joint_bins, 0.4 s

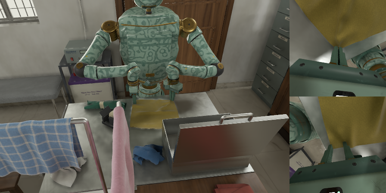R joints 69 35 -88 126 97 -112 36, 339 -106 18, 0 0 -100, 100 0 0, 33. L joints 50 35 -67 128 101 -132 84, 339 129 18, 0 1 -100, -69 -72 -1, 2. Torso joints 291. Base. Camera 1332 -43 769, -81 0 -59, 2 100 -3

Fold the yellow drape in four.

127 128 128 127 127 129 127 76 128 128 128 128 128 128 128 7 128 128 128 128
